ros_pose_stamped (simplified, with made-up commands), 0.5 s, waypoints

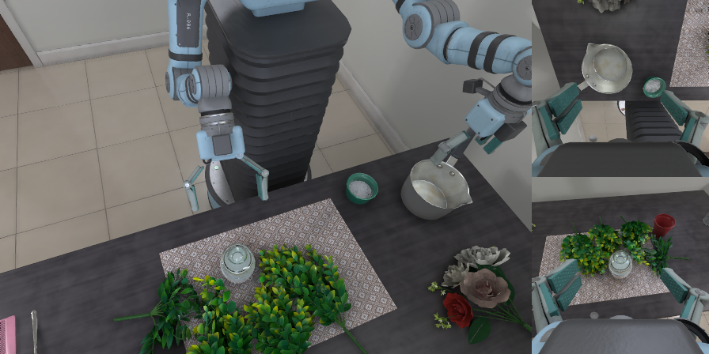R 488 -276 947, 76 -10 -65, -13 -99 0, 120. L 551 212 985, 0 0 -100, 0 -100 0, 120. Camera 777 -351 1511, -48 24 -84, 36 93 6
right_pose: {position: {x: 0.4883, y: -0.2756, z: 0.9473}, orientation: {x: 0.906, y: -0.059, z: 0.419, w: 0.028}}
right_gripper: {position: 0.1200}
left_pose: {position: {x: 0.5514, y: 0.2122, z: 0.9846}, orientation: {x: 1.000, y: 0.000, z: 0.000, w: 0.000}}
left_gripper: {position: 0.1200}

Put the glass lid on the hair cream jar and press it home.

right_pose: {position: {x: 0.4860, y: -0.2753, z: 0.9499}, orientation: {x: 0.908, y: -0.059, z: 0.413, w: 0.029}}
left_pose: {position: {x: 0.5520, y: 0.2121, z: 0.9843}, orientation: {x: 1.000, y: 0.000, z: 0.000, w: 0.000}}
